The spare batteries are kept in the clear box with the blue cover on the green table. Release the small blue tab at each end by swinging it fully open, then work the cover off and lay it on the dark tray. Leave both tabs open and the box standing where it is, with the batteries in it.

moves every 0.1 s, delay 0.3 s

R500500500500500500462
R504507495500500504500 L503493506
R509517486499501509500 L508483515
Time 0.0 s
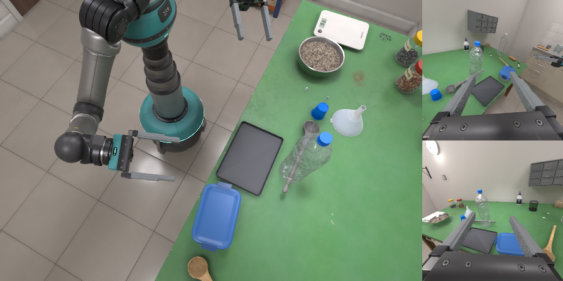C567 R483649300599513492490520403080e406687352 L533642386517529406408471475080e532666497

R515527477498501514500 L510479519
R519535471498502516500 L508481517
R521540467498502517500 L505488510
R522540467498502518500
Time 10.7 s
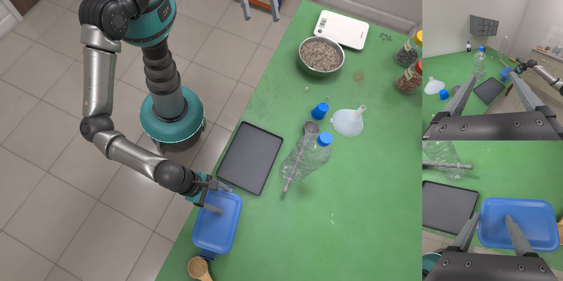C567 R514707285560579486470506405060e422672331 L536633395517529406408471475080e532658504

R502497508490501507460
R503500510487502509460
R504500511486502509500
R504499511486501509500
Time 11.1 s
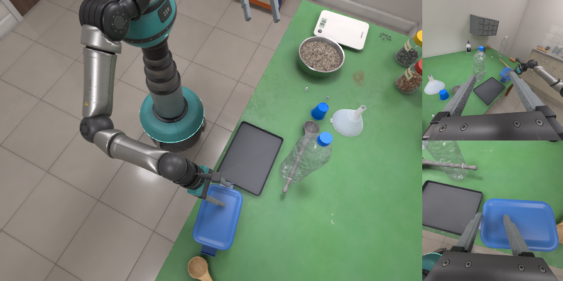C567 R515705290559579484470502405046e422673332 L537633394517529406408471475080e532658504

R504499511486501509500
R504500511486502509500
R503501511486502509500
R503503511486502510500
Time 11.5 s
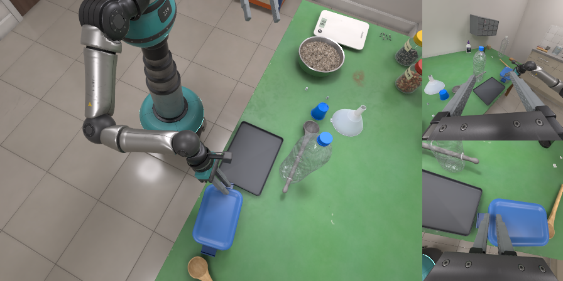C567 R516705294547581465469478408010e424673331 L537633394517529406408471475080e532658504

R504505511486502510500e518500500
R504506508487501508500e515483488
R501508505489501507500e513471481
R498511502490501507500e516469482
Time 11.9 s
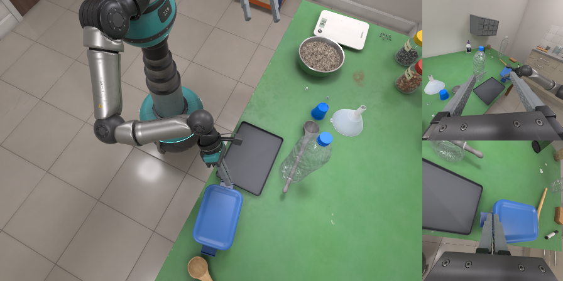C567 R517706299534578447471455416003e432675333 L537633394517529406408471475080e532658504

R497512501489501508500e521470486
R497511500489501508500e524475491
R498508500490501508500e524482496
R498506500493501506500e519489499
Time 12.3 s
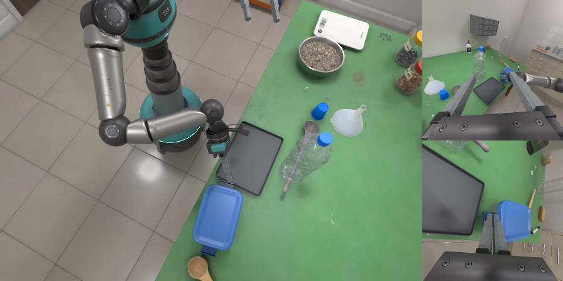C567 R519708301524569432475437427003e439666327 L537633394517529406408471475080e532658504

R499503500496501503500e510494500
hold
hold
hold
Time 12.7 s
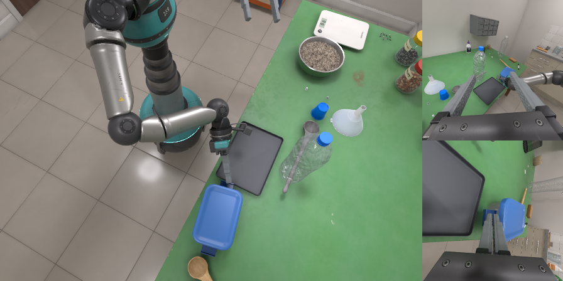C567 R518712301516560422480424438003e448657324 L537633394517529406408471475080e532658504

hold
R500504496
R499507491
R499508489
R500508491500500500510
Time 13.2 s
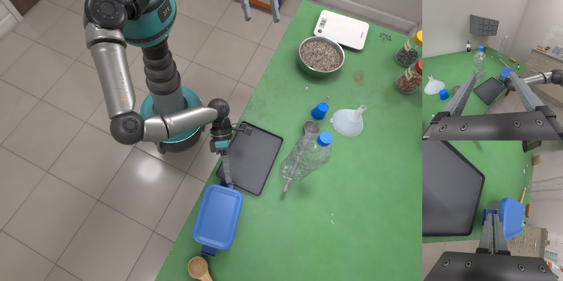C567 R518712301515559421481423439003e449657325 L537633394517529406408471475080e532657504

R501506496e502499500
R501505501500500500519e503498500
hold
R500503501
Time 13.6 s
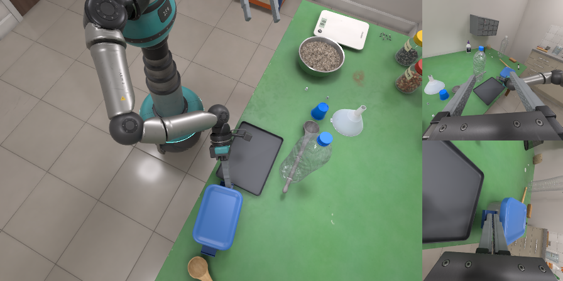C567 R518715297515559421481423439003e449657325 L537633394517529406408471475080e532657504

hold
hold
R500501501501499501491
R500499502501499501491
